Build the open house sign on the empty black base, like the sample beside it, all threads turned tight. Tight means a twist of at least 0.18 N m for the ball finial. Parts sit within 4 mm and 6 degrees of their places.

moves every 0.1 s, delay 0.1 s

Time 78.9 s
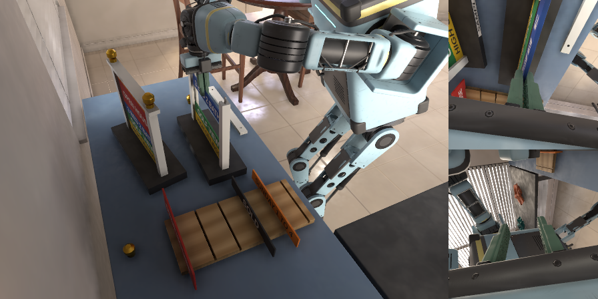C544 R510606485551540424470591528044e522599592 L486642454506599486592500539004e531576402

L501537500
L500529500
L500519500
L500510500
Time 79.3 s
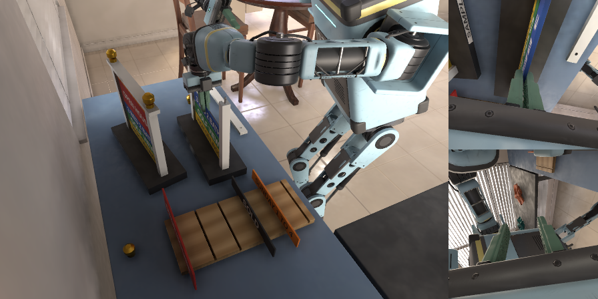C544 R510606485551540424470591528044e522599592 L486657454506599486592500539004e529584403

L500504500
hold
hold
hold
L500502500500500500529
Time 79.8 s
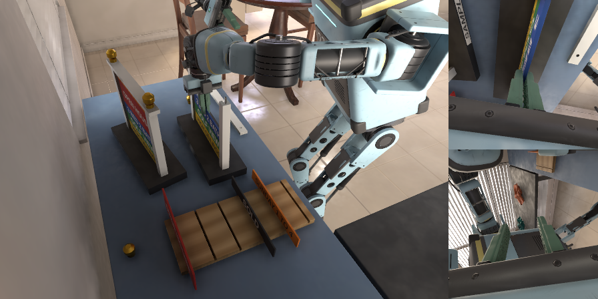C544 R510606485551540424470591528044e522599592 L486658454505599486592501539004e529585403

hold
hold
hold
hold
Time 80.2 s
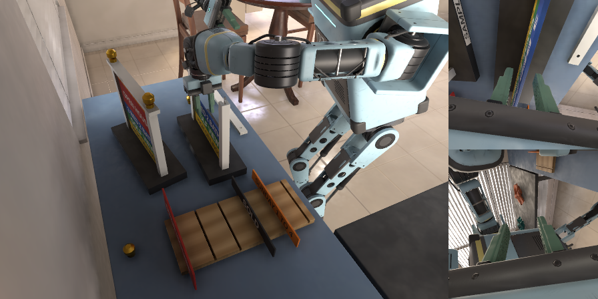C544 R510606485551540424470591528044e522599592 L486658454505599486592500539033e529586403

hold
L500491501
L500480500
L498470494499501500500
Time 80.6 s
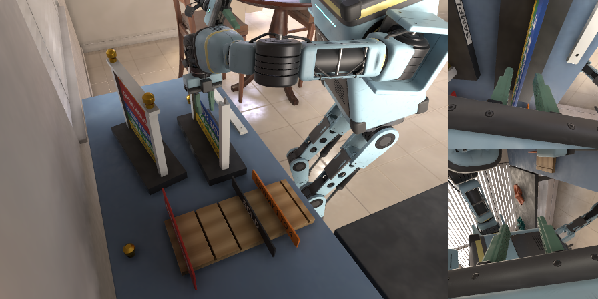C544 R509606485551540424470591528044e522599592 L486655455505599486592501539033e529585403

L497466486e505479493
L494466473
L492469463
L490469458
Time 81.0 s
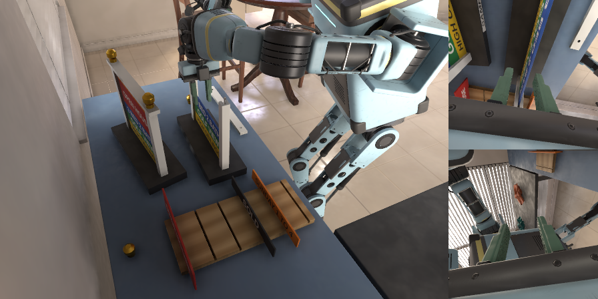C544 R510606486551540424470591528044e522599592 L484641446505599485593501538033e532577398

L490469457
L491470458e514486481
L491471458
L491471458500500500500
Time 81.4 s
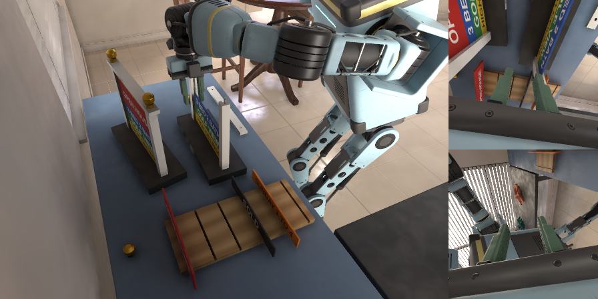C544 R510606485551540424470591528044e522599592 L480627427505599485593501538033e537572389

L491473458
L493483459502500501500
L496497458503499501500e513501481
L497514458
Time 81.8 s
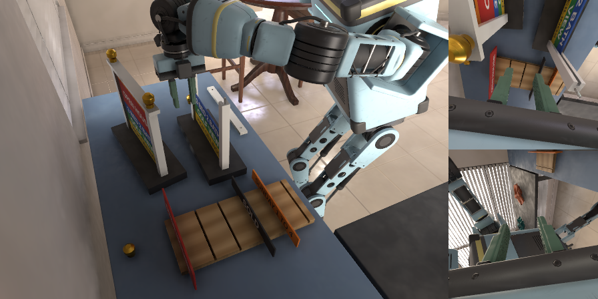C544 R510606485551540424470591528044e522599592 L476618409505599488593500538033e542569382

L496525457
L497531458
L497531458
L497531457e506516489
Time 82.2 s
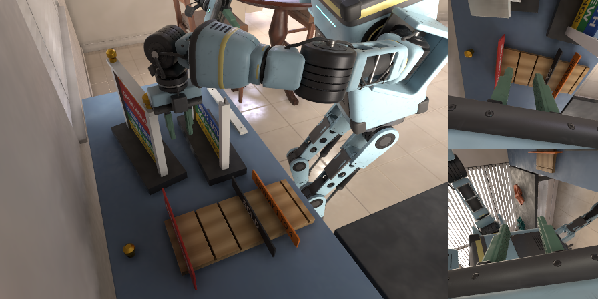C544 R509606485551540424470591528044e522599592 L474629390505599489592500538033e546575375

L497531457e504514492
L497531458e501515495
L497531457
L497531457
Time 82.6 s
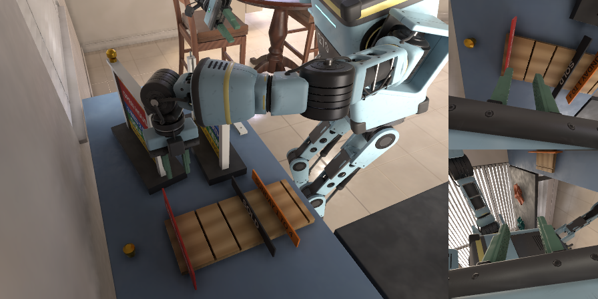C544 R510606485551540424470591528044e522599592 L473643371505599489592499538033e547582371

L498531459
L498530468
L499527479
L499517491
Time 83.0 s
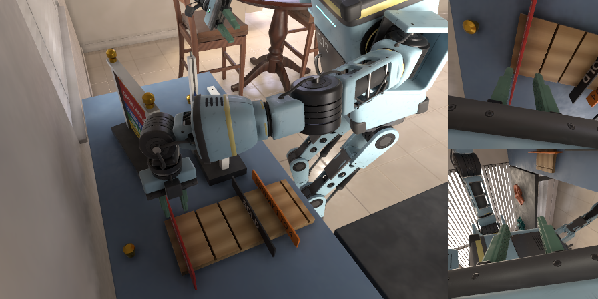C544 R510606485551540424470591528044e522599592 L471656355505599490592499539033e545591372

L499505498
hold
hold
L500506500
L499513500
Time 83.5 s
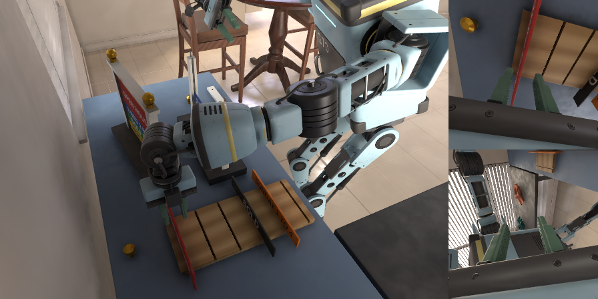C544 R510606485551540424470591528044e522599592 L471659354505599489592500538033e544594374

L499520500
L499525500
L499522500
L499515500499500500500
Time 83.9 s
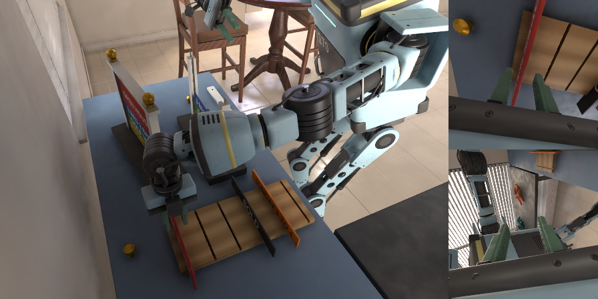C544 R510606485551540424470591528044e522599592 L471667354505599490592500539033e543599376

L499507500
L500502501
hold
L500500500500500500467
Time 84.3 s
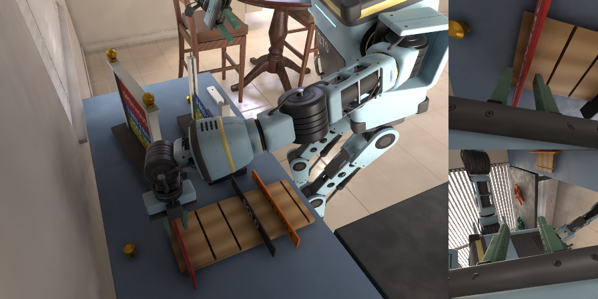C544 R510606485551540424470591528044e522599592 L470671354505599489592500538033e542601377

hold
L500500500
hold
hold
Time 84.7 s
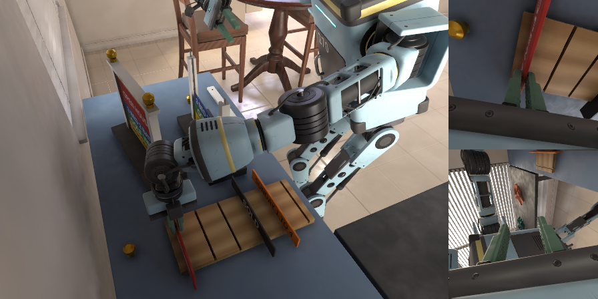C544 R510606485551540424470591528044e522599592 L470671354505599489592500538005e542601377

hold
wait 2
L499492501
L498481504500501500500e501486496
L499470510e504478492
